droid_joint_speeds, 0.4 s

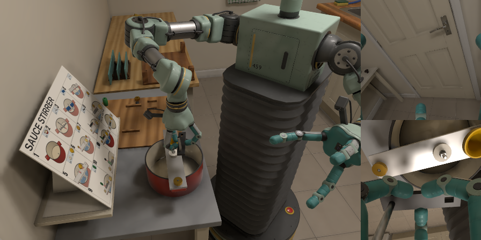R joints 100 25 -102 101 -112 98 40, 484 -84 201, -1 0 -100, -100 -8 1, 23, tips 0 -19 130, 14 2 129, -21 13 131. L joints 19 49 7 139 64 -68 136, 518 288 394, 94 -34 -7, -33 -94 8, 142, tips 0 82 147, 71 -41 147, -71 -41 147. Torso joints 402. Base. Camera 926 350 788, -57 -54 -62, -67 74 -3

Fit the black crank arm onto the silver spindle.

[-0.12, -0.03, -0.09, -0.03, -0.07, -0.15, -0.30, 0.95, 0.000, 0.000, 0.000, -0.001, 0.004, 0.000, 0.000, 0.000, 0.000, 0.00, 0.00, 0.00, 0.00, 0.00, 0.00, 0.00, 0.00, 0.000, 0.000, 0.000, 0.000, 0.000, 0.000, 0.000, 0.000, 0.000, 0.000, 0.000, 0.000, 0.000]
